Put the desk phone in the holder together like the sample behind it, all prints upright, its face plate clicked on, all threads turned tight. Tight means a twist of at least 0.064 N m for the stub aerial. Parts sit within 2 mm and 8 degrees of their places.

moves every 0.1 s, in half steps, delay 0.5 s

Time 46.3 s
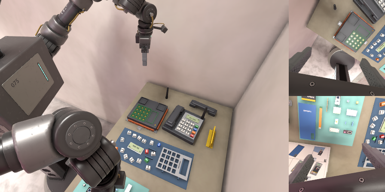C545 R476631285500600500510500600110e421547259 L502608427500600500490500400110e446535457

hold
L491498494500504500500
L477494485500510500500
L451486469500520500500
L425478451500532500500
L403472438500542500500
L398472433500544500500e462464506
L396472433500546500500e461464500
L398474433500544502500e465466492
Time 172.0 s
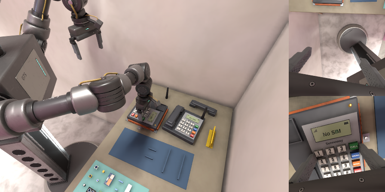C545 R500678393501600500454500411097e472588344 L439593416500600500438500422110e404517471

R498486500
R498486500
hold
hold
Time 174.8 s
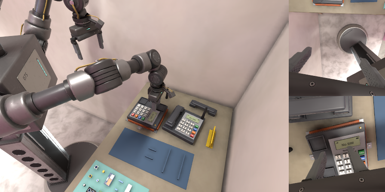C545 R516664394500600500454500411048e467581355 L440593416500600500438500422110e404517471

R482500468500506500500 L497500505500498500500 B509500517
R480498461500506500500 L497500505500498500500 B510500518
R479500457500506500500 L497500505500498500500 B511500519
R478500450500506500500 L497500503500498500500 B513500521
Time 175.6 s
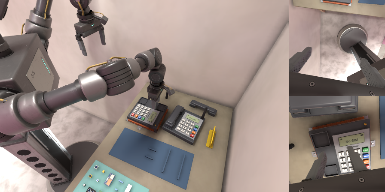C545 R515664398500600500457500410048e479577351 L442593425500600500445500416110e402518478

R475500435500510500500 B515500525
R476500433500510502500 L498500502 B515500526
R474500433500510502500 B515500526
R473500435500510502500 B515500526
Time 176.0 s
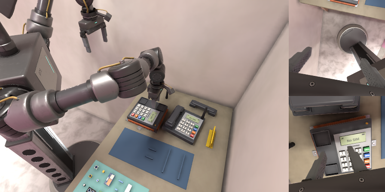C545 R515664399500600500458500409048e489576347 L444593433500600500451500413110e401518483

R474498433500510500500 B514500525
R476498431500512500500 B514500525
R477500434500512500500 B514500524
R477500436500510500500 L500498498 B514500523
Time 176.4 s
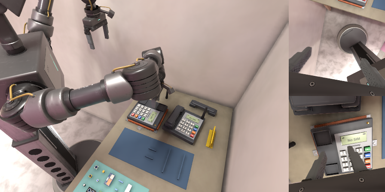C545 R515664399501600500458500409048e500575344 L445593441500600500458500409110e399518488

R479500438500510502500e498496444 L502500498 B513500522
R480500440500510502500e497496448 L502500498 B512500521
R479500444500508502500e497496448 L502500498 B511500519
R481500447500508500500 L503500497500502500500 B510500517
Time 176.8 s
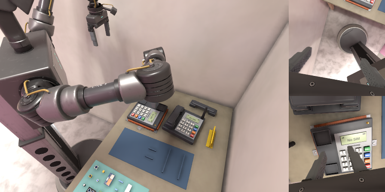C545 R515664399500600500458500409048e510575342 L446593449500600500465500406110e397518492

R484498450500508500500 L503500495 B509500515
R487500454498508500500 L503500495 B508500514
R488500459498506500500 L503500495500502500500 B507500512
R489500465500506500500 L503500497 B506500510
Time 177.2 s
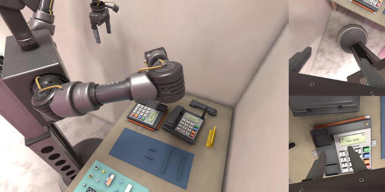C545 R516664398500600500457500410048e518575341 L447593456500600500471500404110e395518496

R490500469500506500500 L503498497500502500500 B505500507
R493500474 L503498495500502500500 B504500505
R496500479500504500500 L506498493 B502500503
R499500485 L506500493500502500500
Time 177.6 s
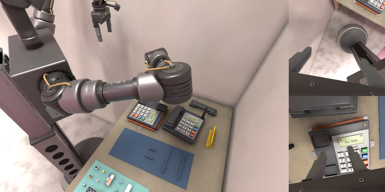C545 R515664397500600500457500410048e523575340 L448593460500600500474500403110e395518498

R498498489 L503500495
R500498492500502500500 L503500495500502500500
hold
hold
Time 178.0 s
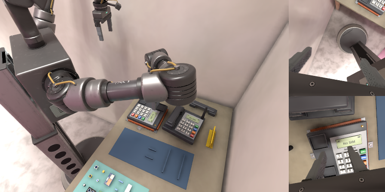C545 R515664395500600500456500410048e525575339 L449593462500600500475500403110e395518499

hold
hold
R516496503498500498500e499486506
R537492508497502493500e494468517
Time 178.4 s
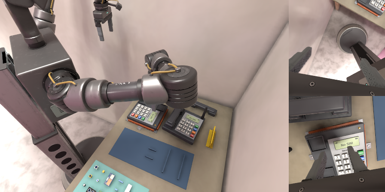C545 R515664393500600500454500411048e525576336 L450593461500600500475500403110e396518498

R580492517495504487500e493454533
R615496525494506482500e495468550
R639498530491508477500e501486562
R647500530491510477500e504500568
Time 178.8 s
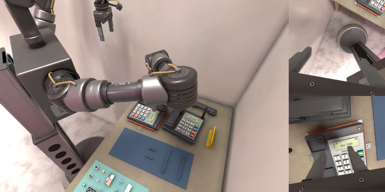C545 R516664393500600500454500411048e525576336 L451593461500600500474500403110e396518498

R647500530489510475500e502506576
R647502530489508475500e500514584
R647512532489508475500e501534592
R645524531489508477500
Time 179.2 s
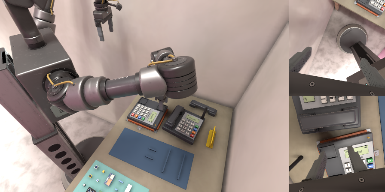C545 R529662395507600497452501412048e524569342 L450593461500600500474500403110e396518498

R637544530489508477500
R624554525490506479500
R584550518493504484500
R543534509
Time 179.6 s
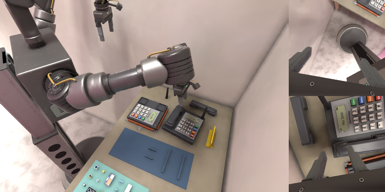C545 R557663401522597489447503415048e525570356 L451593461500600500474500403110e396518498

R514518503
R502506498
R498502500500500498500
hold
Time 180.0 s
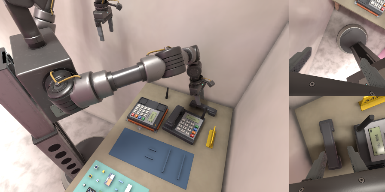C545 R581668406533593482443504418048e524583377 L450593461500600500474500403110e396518498

hold
hold
R502516498e502520500
R502534498e499540504
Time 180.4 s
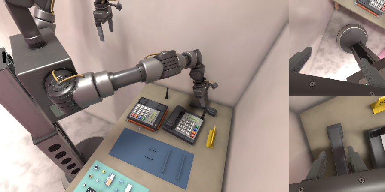C545 R590674408537591480442505418048e522589383 L450593461500600500474500403110e396518498

R500548498 Le500500500
R502546500
R500532500
R500516502
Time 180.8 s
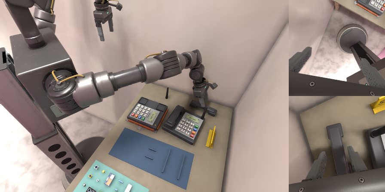C545 R590674408537590480442505418048e522589383 L451593461500600500474500403110e396518498

hold
R500504500500502500478
hold
R500500500
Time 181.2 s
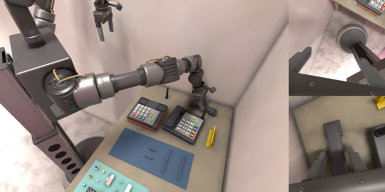C545 R590682408537591479442505418048e522597384 L451593461500600500474500403110e396518498

hold
hold
hold
R500496500500500500494
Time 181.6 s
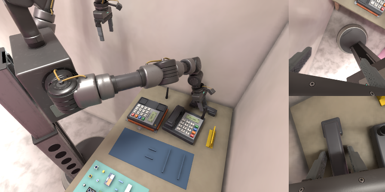C545 R590684408537590479442505419048e522599384 L450593461500600500474500403110e396517498

R500486500
R500472500
R496454501
R485440501500498500500
R457432501
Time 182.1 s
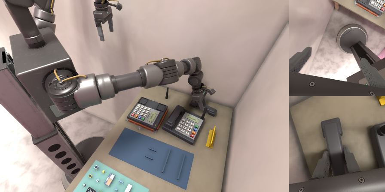C545 R590684408537590479442505419031e522599385 L450593461500600500474500403110e396517498

R423432504500496502500
R394438506500494502500e507424440
R380448507500492502500e499426457
R372468505500494502500e491428476
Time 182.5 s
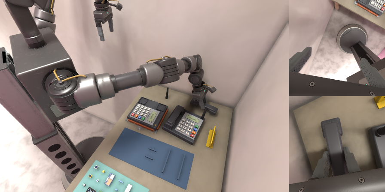C545 R590680408537590479442505419031e522595384 L451593461500600500474500403110e396517498

R372488505500494502500e489446494
R372500505499494504500e483448511
R374502507499494504500e483460521
R374500507499494504500e476454536
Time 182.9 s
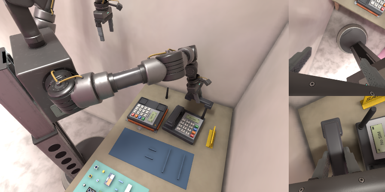C545 R578667409538591480444505417031e525582374 L451593461500600500474500403110e396518498

R370502507500494502500e474464545
R370502507498494502500e472470553
R374508506497494503500e465472566
R392524505499494504500e466486570
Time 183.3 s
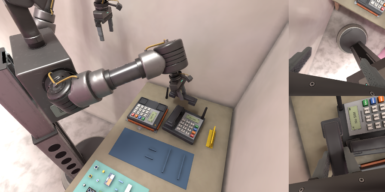C545 R553663410538591482448505415031e523570371 L450593461500600500474500403110e396518498

R420540503500496502500
R453544502
R481532502
R496516499
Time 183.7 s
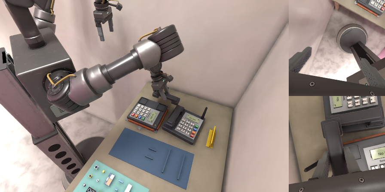C545 R529663411539591484452505413031e518563378 L450593461500600500474500403110e396518498

hold
R498500500
hold
hold
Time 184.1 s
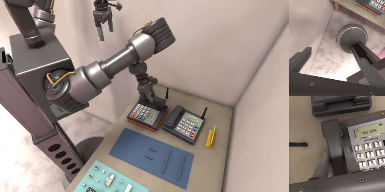C545 R512669412538591485455504411031e513563390 L450593461500600500474500403110e396518498

hold
R502504498502500502500
R502508498501500504500
R502510498
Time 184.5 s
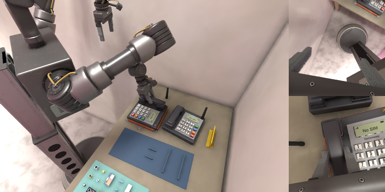C545 R512671412538591485454504411031e514565391 L450593461500600500474500403110e396518498

R500510500
R500508498
R498506498
R500508498496498499500
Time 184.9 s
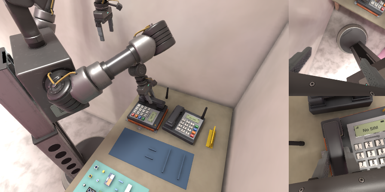C545 R512672412537591485454504411031e514565391 L450593461500600500474500403110e396518498

R500510500492498500500
R500508502
R497504503496502499511
R498500502500500500500
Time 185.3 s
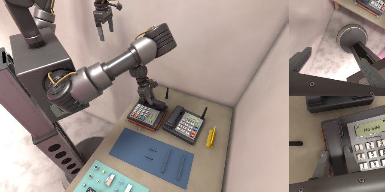C545 R512674412536592485454503411031e515567390 L451593461500600500474500403110e396518498

hold
hold
hold
hold
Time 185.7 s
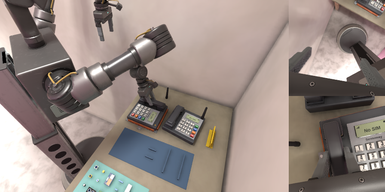C545 R512675412536591482455500411031e514569392 L450593461500600500474500403110e396518498

hold
R500494500
R500486500
R500476500
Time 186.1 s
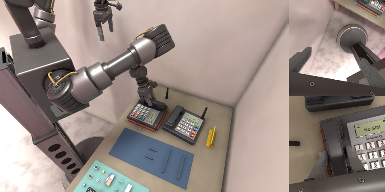C545 R512675412536591482455500411042e514569393 L450593461500600500474500403110e396518498

R503468503500498502492
R519454516503488507500
R538446535507476516500
R563452559510458531500e523470413
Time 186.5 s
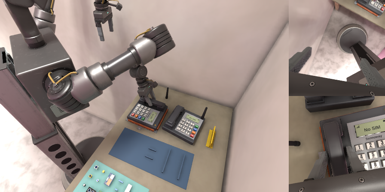C545 R512675412536591482455500411042e514569392 L450593461500600500474500403110e396518498

R586464574510442541500e526490420
R597480582509436545500e524524454
R590494577505440542500e517542498
R560502556503456531500e508540522
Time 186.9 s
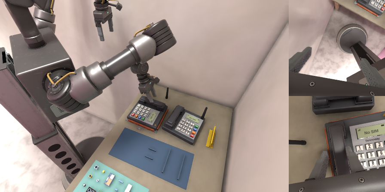C545 R514668414534593484459500409034e514564389 L450593462500600500474500403110e396518498

R532500533502474517500
R510498512501490506500
hold
hold
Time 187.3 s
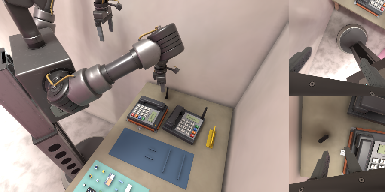C545 R530661428511599498495499400034e518562375 L450593461500600500474500403110e396518498

hold
hold
hold
R500512500
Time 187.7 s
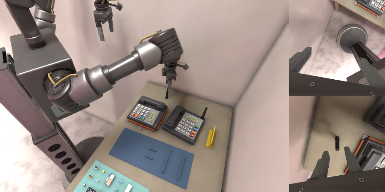C545 R536661434500600500511500401034e519567379 L450593462500600500474500403110e396518498

R500528500
R500548500
R500560500
R500568500e513556505
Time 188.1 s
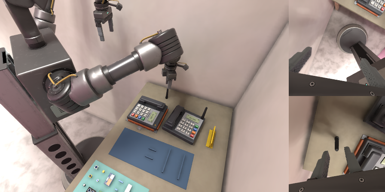C545 R536661434500600500511500401034e519567379 L451593461500600500474500403110e396518498

R500562500e511554504
R500546500e507540506
R500528500e503524503
R498512500
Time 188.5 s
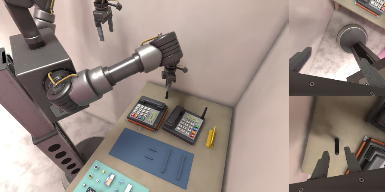C545 R536668434500600500511500401034e520570380 L450593461500600500474500403110e396518498

R498504500500500500475
hold
hold
hold
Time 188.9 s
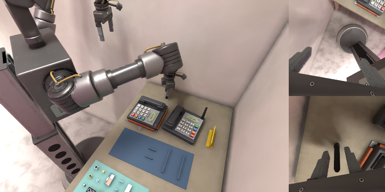C545 R537679434500600500511500401034e522580381 L451593461500600500474500403110e396518498

R500500500
hold
R500498500
R500488500
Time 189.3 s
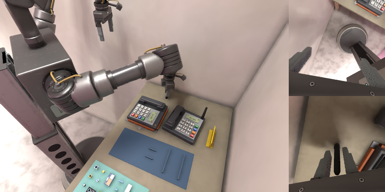C545 R536680434500600500511500401019e522581381 L450593461500600500474500403110e396518498

R500472500500498500500
R497454495500492500500
R495442487500482500500
R488434463500452500500
R478432442500420500500
R471434424500398500500e501440418
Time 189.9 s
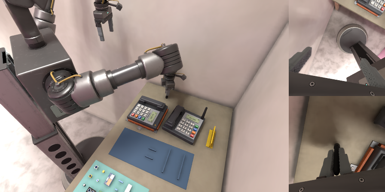C545 R536678434500600500511500401011e522581381 L451593461500600500474500403110e396518498

R468436419500390500500e501448412
R469454416500388500500e498456414
R469472418500386500500e502482415
R469490418498386502500
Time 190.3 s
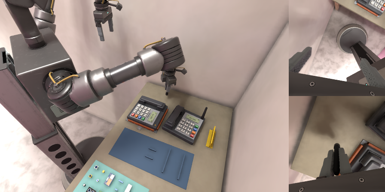C545 R535667430500600500532500405011e522573377 L450593462500600500474500403110e396518498

R471496418498386502500
R471500418498386500500
R469500418500386500500
R466500419500388502500e496516415
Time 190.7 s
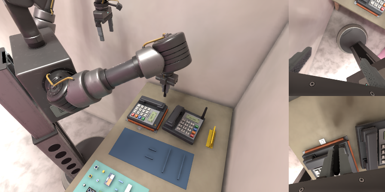C545 R529656414501600501587500451011e522562360 L450593461500600500474500403110e396517498

R469502418500386502500
R470514420500388502500
R472526422500390500500
R475544435498410500500
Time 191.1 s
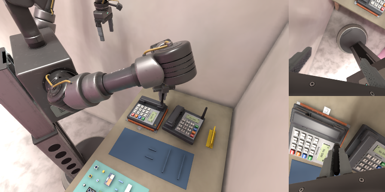C545 R523656398501600500597499525011e521561344 L451593461500600500474500403110e396518498

R481554453498434500500
R491548476498466500500e504526489
R495534493500486500500e504514501
R500516500
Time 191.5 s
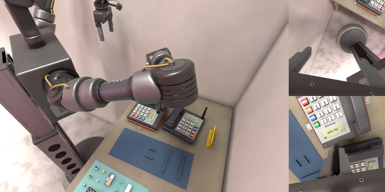C545 R517657382500600501552499585011e520564327 L450593461500600500474500403110e396518498

hold
hold
hold
hold
